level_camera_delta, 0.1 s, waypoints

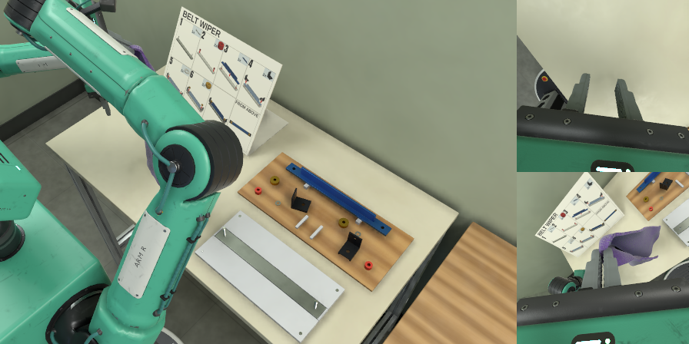R -266 592 774, 43 76 48, 33 37 -87, 4. L -417 973 998, 0 100 0, 98 0 22, 36. Base. Camera 1131, -1 79 62, 100 1 0

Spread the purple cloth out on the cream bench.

R501500500500500500496 L501500500500500500500 B491612500
